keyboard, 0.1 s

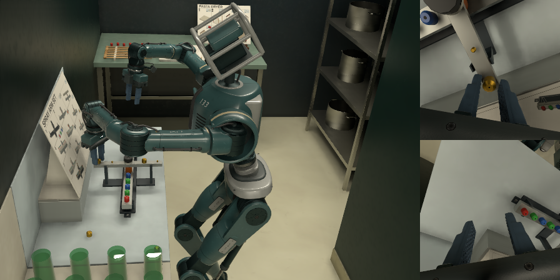R -280 828 1741, -10 99 -12, 76 0 -65, 44. L -363 929 1416, 0 100 0, -49 0 -87, 25. Base. Camera 1043, 3 50 87, 100 -6 0

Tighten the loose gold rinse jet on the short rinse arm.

L> q13
